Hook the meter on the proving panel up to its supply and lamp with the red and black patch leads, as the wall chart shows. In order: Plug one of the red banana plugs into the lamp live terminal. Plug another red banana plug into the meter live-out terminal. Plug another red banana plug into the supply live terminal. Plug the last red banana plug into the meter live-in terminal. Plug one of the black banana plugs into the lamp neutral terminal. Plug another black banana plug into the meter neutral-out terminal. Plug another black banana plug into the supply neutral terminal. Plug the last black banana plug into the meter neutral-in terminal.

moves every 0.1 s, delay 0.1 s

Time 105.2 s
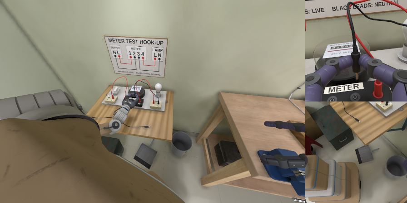C545 R576565277442568544571516569126t500426646i500574647e624517188 L466636397529506596596502471005t500511645i500489646e414603294

L496514499502503497500
L500509499
hold
hold
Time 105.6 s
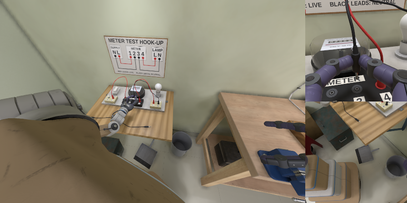C545 R576565277442568544571516569126t500426646i500574647e624517188 L465640397532503595595500468005t500511645i500489646e417605294

hold
hold
L499504500501500501500
L499508500
L499510500
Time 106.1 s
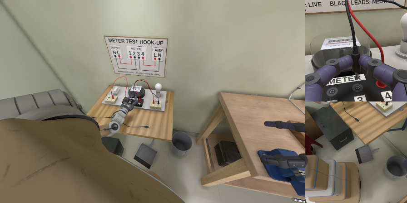C545 R576565277442568544571516569126t500426646i500574647e624517188 L465642398532503595595501468005t500511645i500489646e418606294

L500509499500500501500
L500507498
L500505499
hold
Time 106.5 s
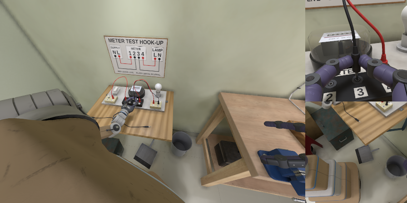C545 R576565277442568544571516569126t500426646i500574647e624517188 L465645397532503595595502468005t500511645i500489646e420607294

hold
hold
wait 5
L500501498
L500504498
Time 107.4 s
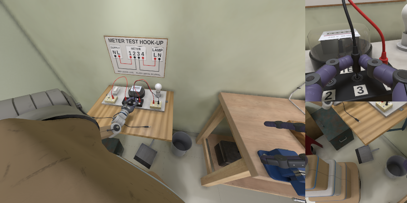C545 R576565277442568544571516569126t500426646i500574647e624517188 L465646398532503595595502468005t500511645i500489646e421607294

L499506499
L499507499
L500508499
L500506499
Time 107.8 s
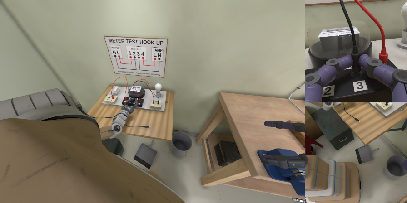C545 R576565278442568544571516569126t500426646i500574647e624517188 L465648398532503595595502468005t500511645i500489646e424608295

L499507499
L499507499
L499507499
hold
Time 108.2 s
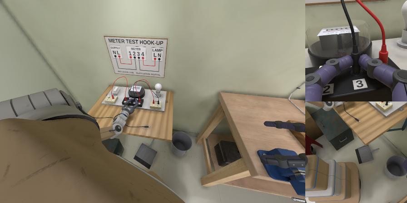C545 R576565278442568544571516569126t500426646i500574647e624517189 L465649398532502595595502468005t500511645i500489646e425609296

hold
hold
hold
L499500499
L499498499
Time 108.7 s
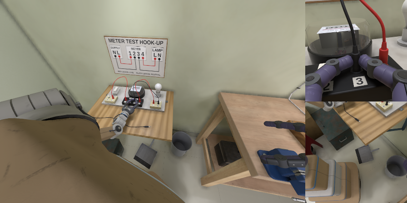C545 R576565278442568544571516569126t500426646i500574647e624517189 L465650398532502595595502468005t500511645i500489646e425609295

L499497499
hold
L500497499
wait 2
Lt500487494i500519491
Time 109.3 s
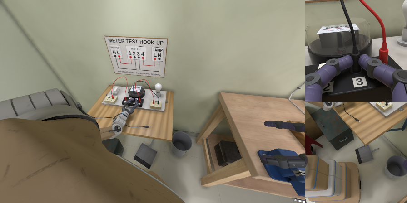C545 R576565277442568544571516569126t500426646i500574647e624517188 L465649397532504595595502468005t500511645i500489646e424608294

L499498499t500499500i500501500
Lt500502500i500498500
Lt500504500i500496500
L499499498t500504499i500496499
L499499496i500497500
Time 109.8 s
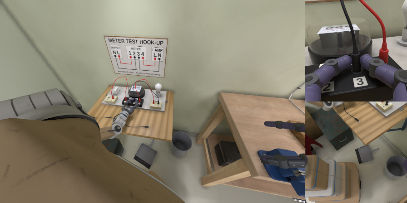C545 R576565277442568544571516569126t500426646i500574647e624517188 L465649397532503595595502468011t500514646i500487646e424608294

L498499492t500502500i500498500
L497498489t500502501i500498501
L495496486t500502501
L495495484i500498501
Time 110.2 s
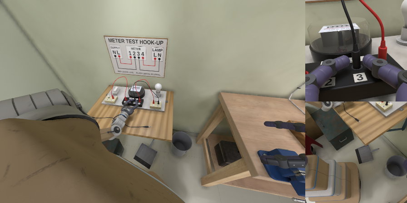C545 R576565277442568544571516569126t500426646i500574647e624517188 L464649395532503595595502468017t500517645i500484646e422608292

L496495488
Li500499500
hold
hold
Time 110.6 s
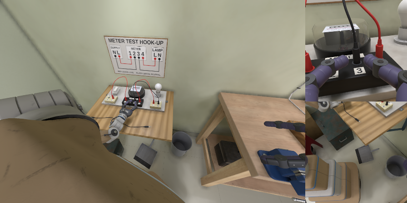C545 R576565277442568544571516569126t500426646i500574647e624517188 L463648391532504595595502468020t500518646i500482647e419607289

hold
L498498495498505501500t500499500i500501500
L496497492495511502500t500496499i500506498e472482509
L494495492493519504500t500499500i500501500
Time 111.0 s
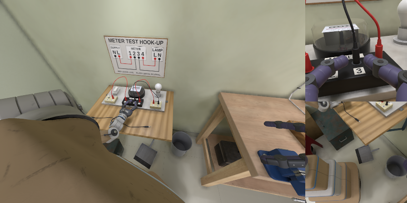C545 R576565277442568544571516569126t500426646i500574647e624517188 L462648390535505593593502464019t500518646i500482647e414604290

L494494494491526505500t500496499i500506499
L493494495490531507500t500501501i500499501
L492493494490533508500
L490493493491533510500i500497501
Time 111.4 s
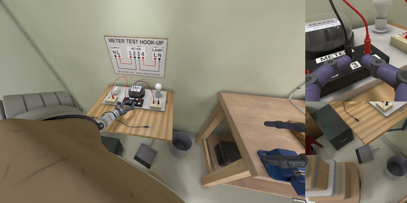C545 R576565277442568544571516569126t500426646i500574647e624517188 L461647387565520573574503433013t500516646i500486646e399587302

L487493492492535513500t500501500
L484493492493534515500
L482492491494533517500
L479492489496531519500
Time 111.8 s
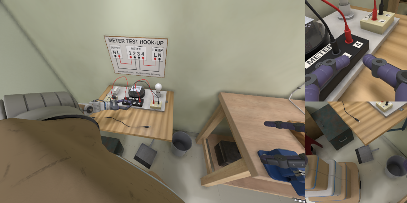C545 R576565277442568544571516569126t500426646i500574647e624517188 L457646383585540534536504407017t500517646i500484647e398571318

L474491487498530522500
L468492484501526525500
L461491480504523528500
L453492476506518529500
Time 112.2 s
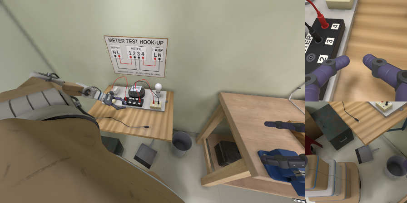C545 R576565277442568544571516569126t500426646i500574647e624517187 L447645378578563504500507400017t500517646i500483647e401559327

L449493473508513530500
L448495473510505528500e496444495
L448495475511499526500
L447496479510493524500
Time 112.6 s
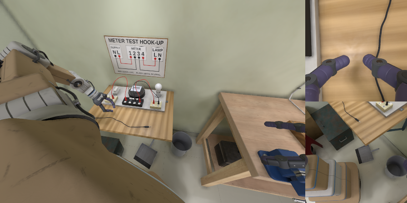C545 R576565277442568544571516569126t500426646i500574647e624517187 L427644368546589501478513403017t500517646i500483647e399536328

L447497480509489524500
L449498483509486522500
L453498485507485520500
L458499489506486518500
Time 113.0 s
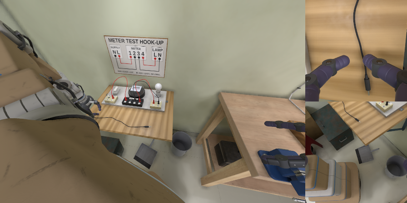C545 R576565277442568544571516569126t500426646i500574647e624517188 L404643361514597518487520403017t500517646i500483647e399523324

L465501492505488517500
L477507497504493512500
L488512501502498508500
L496510501
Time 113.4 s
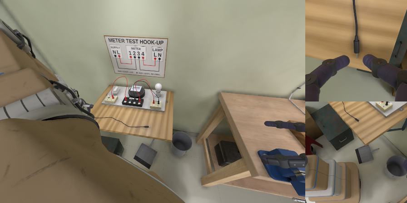C545 R576565277442568544571516569126t500426646i500574647e624517188 L389644359489596526497526403017t500517646i500483647e399523324

hold
hold
L500498499
hold
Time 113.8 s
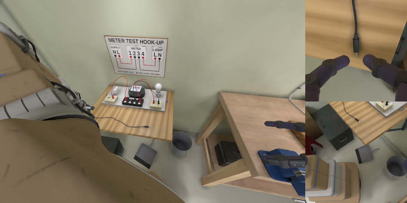C545 R576565277442568544571516569126t500426646i500574647e624517188 L388647359486596526496526403017t500517646i500483647e399526325

L500500500499500500500
L498507504492501497500
L496514509485502494500
L495518510483501494500
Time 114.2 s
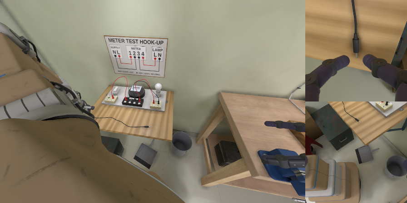C545 R576565277442568544571516569126t500426646i500574647e624517188 L388649360487597522496522402017t500517646i500483647e399528326

L496518508485500495500
L497517504490500496500
L499515501495500497500
L500512499498500499500
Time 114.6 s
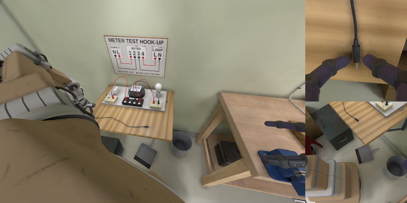C545 R576565277442568544571516569126t500426646i500574647e624517187 L386657363496600502496502400017t500517646i500483647e399542327

L500509499
L500504499
hold
hold
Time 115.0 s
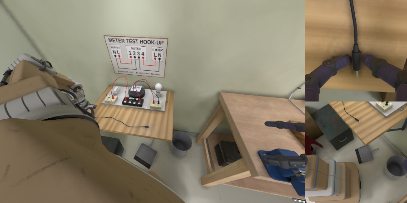C545 R576565277442568544571516569126t500426646i500574647e624517188 L386661364497600500496500400017t500517646i500484647e399547328

Lt500495500i500505500
hold
Lt500495500
Lt500495500i500505500
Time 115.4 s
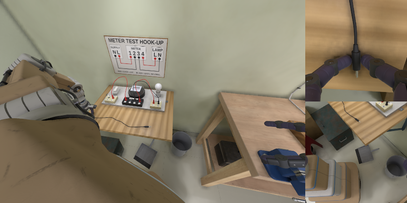C545 R576565277442568544571516569126t500426646i500574647e624517188 L386661364497600500496500400010t500514646i500487647e399548328

Lt500499500i500501500
Lt500496498i500506498
Lt500493496i500510495
Lt500492496i500511495
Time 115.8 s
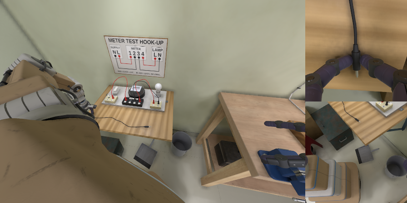C545 R576565277442568544571516569126t500426646i500574647e624517188 L386661364497600500496500400008t500513646i500488647e399548328

Li500511495
hold
hold
L501488498501501500500
L504476499503501500500
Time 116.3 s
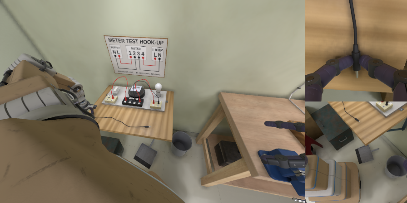C545 R576565277442568544571516569126t500426646i500574647e624517188 L386661364497600500496500400007t500512645i500489646e399548328

L510466502506502500500
L517465506507503499500
L524469517509504498500
L528475529511505498500
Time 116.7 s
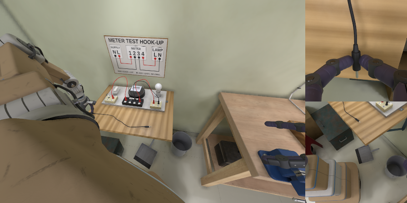C545 R576565277442568544571516569126t500426646i500574647e624517188 L391648366497600508492508401007t500512645i500489646e399534327

L527484537511505498500
L523491541509504498500
L519497542507504499500
L515500540506503499500
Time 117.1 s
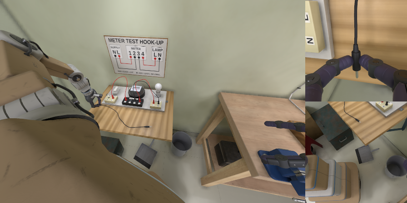C545 R576565277442568544571516569126t500426646i500574647e624517188 L402643383500598522487522403007t500512645i500489646e400532327

L511503533505502499500
L508505526
L505507519502500500500
L504508512
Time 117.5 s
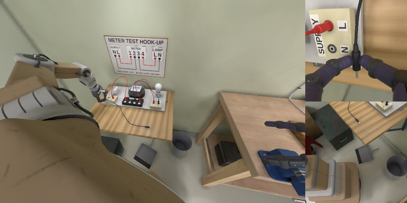C545 R576565277442568544571516569126t500426646i500574647e624517187 L406646397502596527484527405007t500512645i500489646e402550330

L502504506
L501500501
L500498498
hold
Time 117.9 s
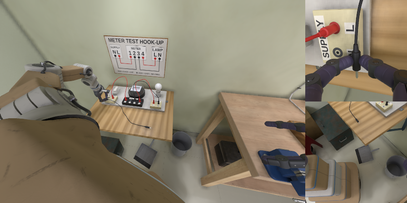C545 R576565277442568544571516569126t500426646i500574647e624517187 L407647399502596527484527405007t500512645i500489646e404555331

hold
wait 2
L501497497
hold
hold
